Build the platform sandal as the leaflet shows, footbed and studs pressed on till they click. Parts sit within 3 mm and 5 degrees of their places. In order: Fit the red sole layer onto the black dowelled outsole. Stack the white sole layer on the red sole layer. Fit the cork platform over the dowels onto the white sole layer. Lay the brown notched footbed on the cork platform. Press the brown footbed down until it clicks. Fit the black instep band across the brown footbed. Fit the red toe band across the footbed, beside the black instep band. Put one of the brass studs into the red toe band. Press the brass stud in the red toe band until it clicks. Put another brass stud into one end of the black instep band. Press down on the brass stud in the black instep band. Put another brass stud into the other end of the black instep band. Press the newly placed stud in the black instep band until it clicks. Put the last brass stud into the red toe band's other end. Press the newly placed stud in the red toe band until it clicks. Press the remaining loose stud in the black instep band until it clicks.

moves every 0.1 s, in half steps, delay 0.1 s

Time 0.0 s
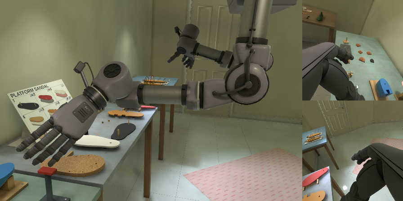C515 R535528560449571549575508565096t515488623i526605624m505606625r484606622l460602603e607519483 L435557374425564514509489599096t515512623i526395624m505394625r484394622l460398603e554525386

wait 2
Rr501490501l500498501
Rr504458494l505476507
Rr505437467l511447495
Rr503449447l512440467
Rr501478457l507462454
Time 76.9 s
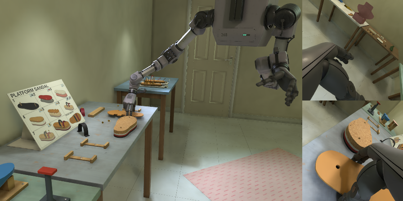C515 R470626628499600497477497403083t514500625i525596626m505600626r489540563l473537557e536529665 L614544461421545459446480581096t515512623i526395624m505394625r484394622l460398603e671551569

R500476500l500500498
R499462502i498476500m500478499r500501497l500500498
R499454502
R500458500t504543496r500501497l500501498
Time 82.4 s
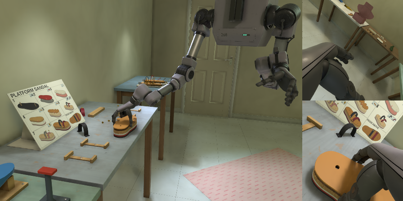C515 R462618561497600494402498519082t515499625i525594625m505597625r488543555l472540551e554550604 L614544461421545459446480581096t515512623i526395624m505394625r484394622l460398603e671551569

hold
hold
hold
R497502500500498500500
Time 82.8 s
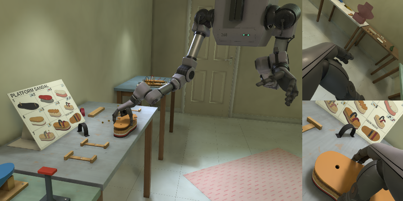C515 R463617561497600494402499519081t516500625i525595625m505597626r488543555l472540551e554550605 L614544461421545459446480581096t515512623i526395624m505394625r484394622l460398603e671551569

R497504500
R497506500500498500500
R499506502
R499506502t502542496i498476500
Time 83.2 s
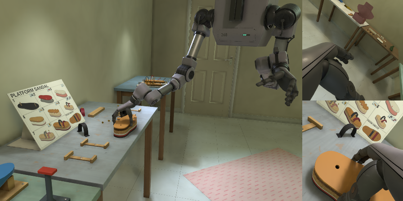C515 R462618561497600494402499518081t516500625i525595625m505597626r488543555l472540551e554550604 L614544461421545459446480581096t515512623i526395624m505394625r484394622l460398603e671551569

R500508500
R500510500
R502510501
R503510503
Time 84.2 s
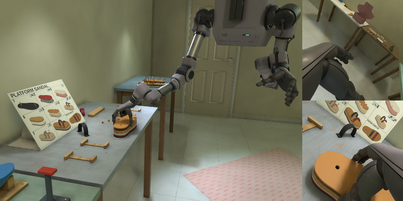C515 R462617561497600494402499518081t515499625i525594625m505597626r488543555l472540551e554550605 L614544462421545459446480581096t515512623i526395624m505394625r484394622l460398603e671551569

hold
hold
R499502502499500502500
R497506500498502506500
R499508502498502506500
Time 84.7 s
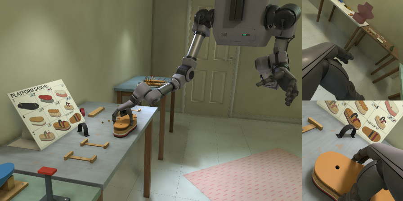C515 R462617561496600493402498518081t515499625i525594625m505597626r488543555l472540551e554551605 L614543461421545459446480581096t515512623i526395624m505394625r484394622l460398603e671551569

R501506498498500506500
R500504500499500504500
R500504500
hold
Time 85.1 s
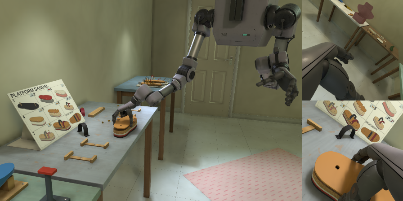C515 R462618561493599492402494519081t515499625i525594625m505597626r488543555l472540551e555551605 L614544461421545459446480581096t515512623i526395624m505394625r484394622l460398603e671551569

hold
R500504503
R500506503t502533500i499482501m500485500
Rt500511501i500494501m500495500
Rt500499500i500501500m500500501
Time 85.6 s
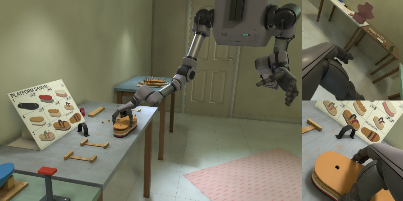C515 R462619561492599492402494519082t515498625i525594625m505597626r488543555l472540551e555551605 L614544461421545459446480581096t515512623i526395624m505394625r484394622l460398603e671551569

R500504503498502499500m500501500
Ri500501500
R500502500t500501500m500500499
Rt500499500i500502500m500502500
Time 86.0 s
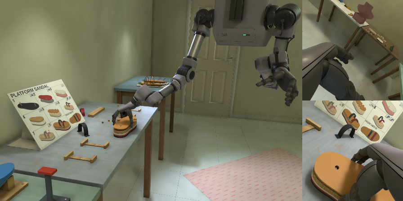C515 R462619561493599491402494520087t515496625i525596625m505600626r488543555l472540551e555551606 L614544461421545459446480581096t515512623i526395624m505394625r484394622l460398603e671551569

Rt500496500i501506500m500504500r500499503l500499502
Rt500495499m500504500r500497506l500498505
Rm500502500r500498507l501498506
Rm500499500r500498506l500499505
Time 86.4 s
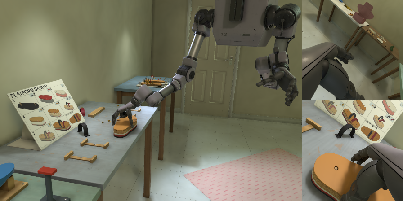C515 R462619561493599491402495520096t515491624i526603625m505603625r488542558l473539553e555551605 L614544462421545459446480581096t515512623i526395624m505394625r484394622l460398603e671551569

R500502500t500501500m500499500r500500505l500500504
R498502499500498497500r500500503l500500502
R498502499r500500502
R500500500501500498500
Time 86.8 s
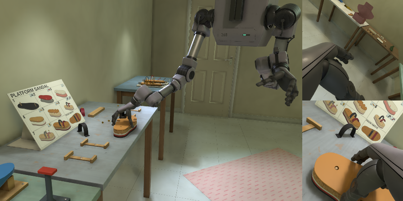C515 R462619561494599491402496519096t515491623i526603625m505603625r489540565l473538559e554551605 L614544461421545459446480581096t515512623i526395624m505394625r484394622l460398603e671551569

R502502501
hold
R500498500
R500490500
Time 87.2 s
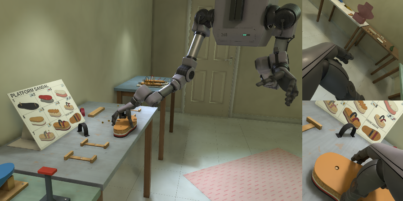C515 R462620561494599492402496519096t515491623i526603625m505603625r489540566l473538559e554551605 L614544461421545459446480581096t515512623i526395624m505394625r484394622l460398603e671551569

R500482503
R499480507504500498500
R501484514507500495500t500502501i500499500m500498500
R504484529511500493500t500505501i500496500m500495500
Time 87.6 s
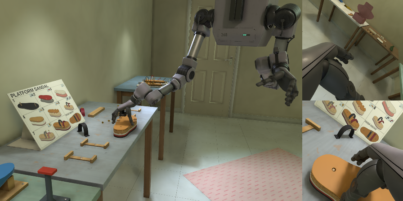C515 R462616562495600494402497519096t515491624i526603625m505603625r489540566l473538559e555551606 L614544462421545459446480581096t515512623i526395624m505394625r484394622l460398603e671551569

R507484545512500492500t500508501i499493500m500492500
R510488563t500510500i499491500m500490500
R513494570504500498500i499490500m500489500
R513500575i499490500m500490500
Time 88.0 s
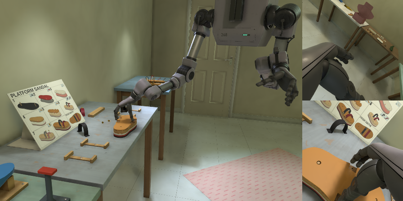C515 R464613573499600499402500519077t515502627i525594626m505593625r489540566l473538559e555552612 L614544461421545459446480581096t515512623i526395624m505394625r484394622l460398603e671551569

R513502573t500502498i500496500m500495500
R511504566i500496500m500497500
R510508554t500504500m500498500
R507510539t500504500i500498500
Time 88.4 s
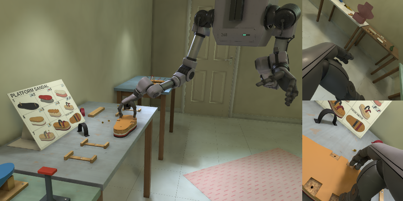C515 R467614587500600500402499519066t516505624i524586626m505586625r489540566l473538559e559553626 L614544462421545459446480581096t515512623i526395624m505394625r484394622l460398603e671551569

R505512525t500517500i499492500m500491499r500500498l500500499
R503514513t499502500i500499500m500499500r500500501l500500501
R502518504m500502500r500500501l500500501
R503522503i500504500r500500501
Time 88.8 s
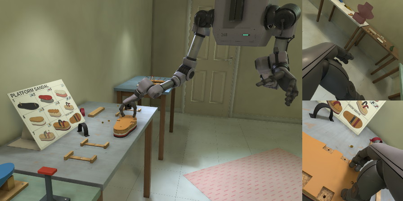C515 R467616592499600500402499519053t515513624i524581626m505581625r489540566l473538559e560552632 L614544461421545459446480581096t515512623i526395624m505394625r484394622l460398603e671551569

R509526502t500495500
R513532503i500505500
R515538504
R516538503t501497501i501507500
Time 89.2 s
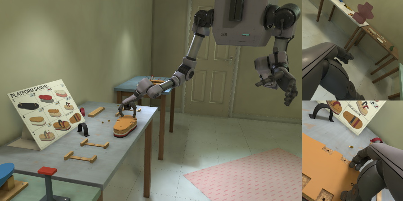C515 R466616592499600499402499519057t514510624i524580625m505583625r489540566l473538560e559552632 L614544462421545459446480581096t515512623i526395624m505394625r484394622l460398603e671551569

Rt501497501i501508500m500502501
R517528504
R515518504i501506500m500503501
R513506503
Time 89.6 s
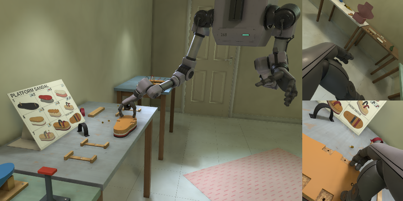C515 R466616592500600499402500519060t515510624i524587625m505584625r489540566l473538560e559552632 L614544462421545459446480581096t515512623i526395624m505394625r484394622l460398603e671551569

R510494500t501500500i500498500m500499501
R502490488t500504500i499494501m500495501
R493486471t500504500i499494500m500495500
R489488447t499504500i500495500m500495500
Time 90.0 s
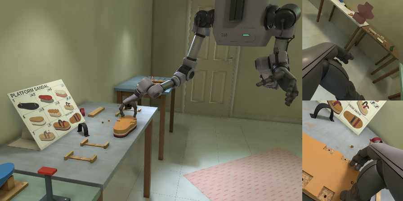C515 R467615590500600500402500519057t515511625i524584626m505582626r489540566l473538560e559553631 L614544462421545459446480581096t515512623i526395624m505394625r484394622l460398603e671552569

R488492433t500504500i500495500m500496500
R487496422i500496500m500497500
R483498416t500507499i500496500m500496499l500500499
R485500415t501523495i499488498m500488496r500500497l500500498
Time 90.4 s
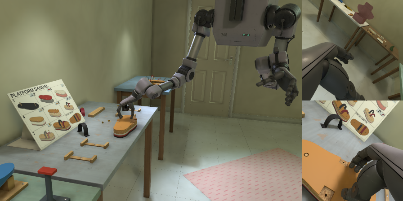C515 R465613578500600500402500519048t515515625i523579625m505578626r489540566l473538560e557553619 L614543461421545458446480581096t515512623i526395624m505394625r484394622l460398603e671551569

R485502415t500502500i500498500m500499500r500500499l500499500
R485504423t500494501i500502500m500504501r500500501l500500501
R488506433
R492510450r500500501
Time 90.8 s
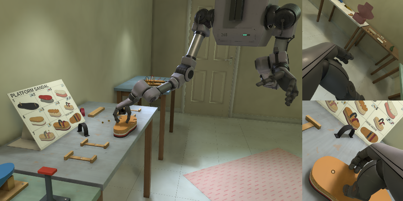C515 R461614559500600500402500519041t515520624i523575625m505576625r489540566l473537560e552549602 L614544461421545458446480581096t515512623i526395624m505394625r484394622l460398603e671551569

R495514468i500501500
R499516486t500499500
R498516496
R502518501
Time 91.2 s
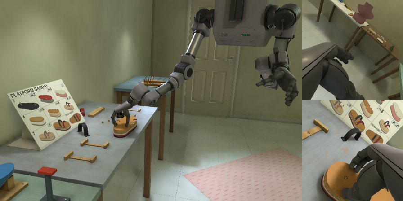C515 R460616553499600500402499519046t514516624i523577625m505577625r489540566l473538560e549546594 L614543462421545459446480581096t515512623i526395624m505394625r484394622l460398603e671551569

R507524504
R512532505
R513538506
Rt504505501i500502501m500502501
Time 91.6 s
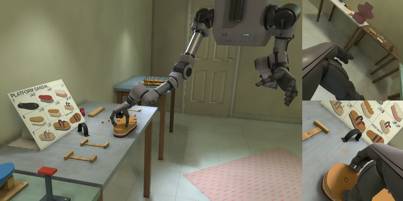C515 R459616553500600500402500519048t512512624i523576625m505576625r489540566l473538560e548545594 L614544462421545459446480581096t515512623i526395624m505394625r484394622l460398603e671551569

Rt505507501
R518528507t506508500m500504501
R518518507t507509500i500503501m500504501
R513506506t508509500i500503501m500503501
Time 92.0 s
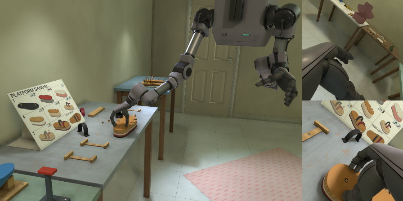C515 R459616552500600499402500519049t511512624i523576625m505576625r489540566l473538560e548545594 L614544462421545459446480581096t515512623i526395624m505394625r484394622l460398603e671551569

R508494506t506507500
R503482505
R500470503t498498500i500499499m500499500
R500470500t496495500i500498499m500498499
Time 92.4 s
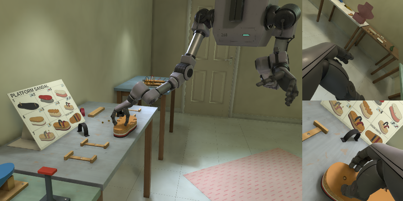C515 R460615553500600500402500519043t519521624i523579626m505579626r489540566l473538560e549546595 L614544462421545459446480581096t515512623i526395624m505394625r484394622l460398603e671552569

R502476501
R502486501m500499500
hold
hold
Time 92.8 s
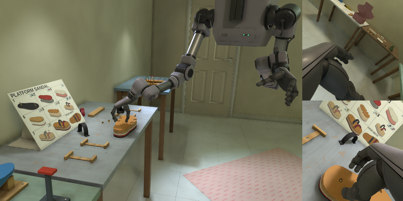C515 R460609553500600500402500519046t516517624i523578625m505578625r489540566l473538560e550547596 L614543461421545459446480581096t515512623i526395624m505394625r484394622l460398603e671551569

hold
Rt499499500i500501500m500499500
Rt500493501i501508502m500489495
Rt500483501i502518501m500474480
Rt500476499i502523499m500469460
Rt500478498i502518498m500480461
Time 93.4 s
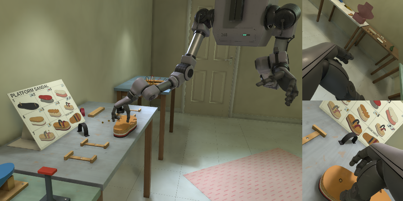C515 R460609553500600500402500519054t515505625i524591627m505558612r489540566l473538560e550547596 L614544461421545459446480581096t515512623i526395624m505394625r484394622l460398603e671551569

Rm500493472
hold
Rm500499494
hold
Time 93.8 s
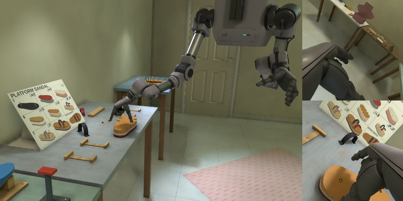C515 R460609553500600500402500519072t515488623i526605625m505544576r489540566l473538560e550547596 L614544461421545459446480581096t515512623i526395624m505394625r484394622l460398603e671551569

B503499500
B510494500
B521488500
B533482500
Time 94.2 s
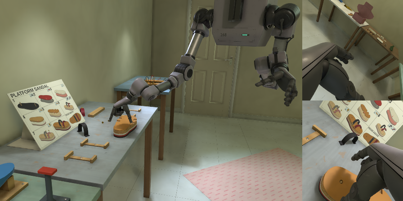C515 R458610553500600500402500519072t515488623i526605625m505543574r489540566l473538560e549547595 L612544461421545459446480581096t515512623i526395624m505394625r484394622l460398603e670551568

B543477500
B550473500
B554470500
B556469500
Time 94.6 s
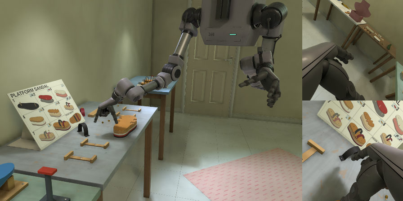C515 R441609547500600500402499519072t515488623i526605625m505543574r489540566l473538560e530547589 L594544455421545459446480581096t515512623i526395624m505394625r484394622l460398603e651551562

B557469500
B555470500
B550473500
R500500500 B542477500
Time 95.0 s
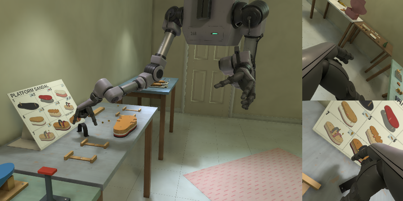C515 R414609538500600500402499519072t515488623i526605625m505543574r489540566l473538560e505547581 L568543446421545459446480581096t515512623i526395624m505394625r484394622l460398603e626551554

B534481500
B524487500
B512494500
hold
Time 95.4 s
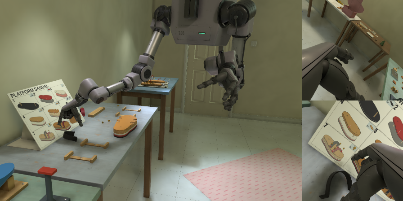C515 R396609532499600500402499519072t515488623i526605625m505543574r489540566l473538560e488547575 L551543441421545459446480581096t515512623i526395624m505394625r484394622l460398603e609551549

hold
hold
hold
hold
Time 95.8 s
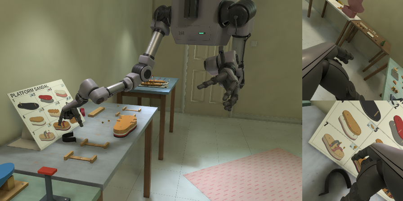C515 R397609533500600500402500519072t515488623i526605625m505543574r489540566l473538560e487547575 L551544441421545459446480581096t515512623i526395624m505394625r484394622l460398603e608551548

hold
R505500509496506502500t500507502i500498501
R512500517492514504500t500508501i500495501
R520502529486520507500
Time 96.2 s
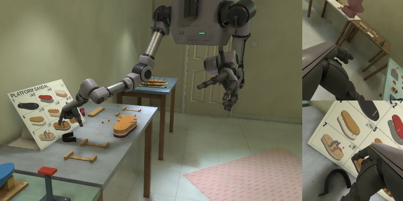C515 R398609533499600499402499521070t515489623i526604625m505543574r489540566l473538560e488547576 L551543441421545459446480581096t515512623i526395624m505394625r484394622l460398603e608551548

R525504536482526509500t500501500i500497500
R527504543481530510500t500510502i499490502m500500499r500500499l500500499
R527504543481530510500t499500500i500498500m500500499r500500499
R525504542480530509500t500499500m500500501r500500501
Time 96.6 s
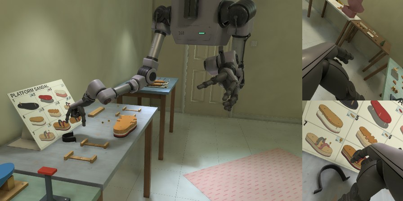C515 R403610541491599487409497541055t515499625i525595627m505544574r489540566l473538559e495552584 L551544441421545459446480581096t515512623i526395624m505394625r484394622l460398603e608551548

R528504541478530511500m500500501r500500501
R528504541481530510500l500500501
R528504541481530510500
R527504540480530509500
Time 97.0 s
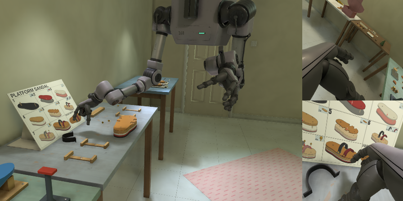C515 R408610549479595476420498560060t515495625i525597626m505543575r489540566l473538559e503554593 L551544441421545459446480581096t515512623i526395624m505394625r484394622l460398603e608551548

R527504540480530509500
R525506539481530510500
R523512532482526509500
R509524515488518505500
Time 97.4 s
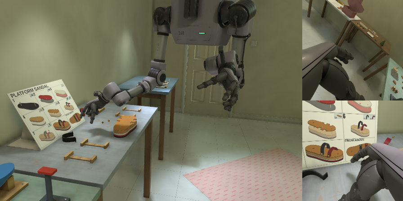C515 R413611557466589468435502576060t515495625i525597626m505543575r489540566l473538560e510556601 L551544441421545459446480581096t515512623i526395624m505394625r484394622l460398603e608551548

R494530498
R489522491499502502500
hold
hold
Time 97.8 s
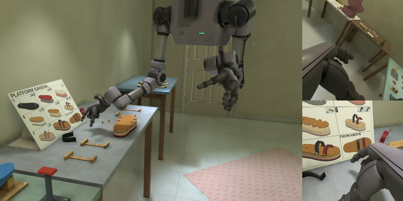C515 R413616557462587467439504579060t515495625i525597626m505543575r489540566l473538560e510556600 L551543441421545459446480581096t515512623i526395624m505394625r484394622l460398603e608551548

hold
hold
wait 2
B503501503
B513502511
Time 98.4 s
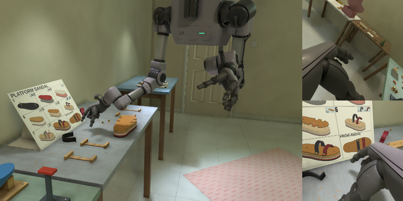C515 R413616557462587467439504579060t515495625i525597626m505543575r489540566l473538560e510556600 L551544441421545459446480581096t515512623i526395624m505394625r484394622l460398603e608551548

B528505523
B543508535
B553510543
B559511548
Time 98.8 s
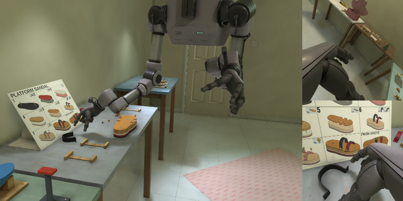C515 R407616535465587464433504574060t515495625i525597626m505543575r489540566l473538560e503556588 L554544429424545453440480577096t515512623i526395624m505394625r484394622l460398603e604551542

B559511549
B556511547
B548509540
B537506530
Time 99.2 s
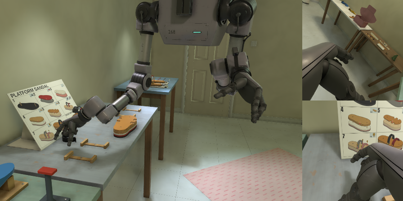C515 R400616491470586460424504565060t515495625i525597626m505543575r489540566l473538560e488556558 L560543407432545443430480568096t515512623i526395624m505394625r484394622l460398603e595551526

B523504519
hold
hold
hold
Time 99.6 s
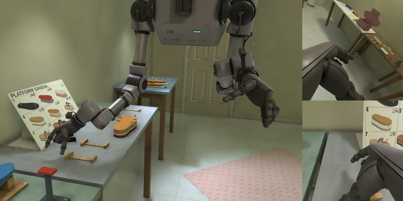C515 R400616476472587458421504561060t515495625i525597626m505543575r489540566l473538560e482556543 L564543400434545439426480565096t515512623i526395624m505394625r484394622l460398603e591551519

hold
hold
hold
hold
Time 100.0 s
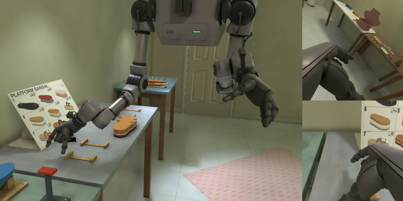C515 R400616477472587458421504561060t515495625i525597626m505543575r489540566l473538560e483556544 L564544401434545440426480565096t515512623i526395624m505394625r484394622l460398603e591551519

hold
R500498518501506498500
R501496543503512497500
R503494569505518494500
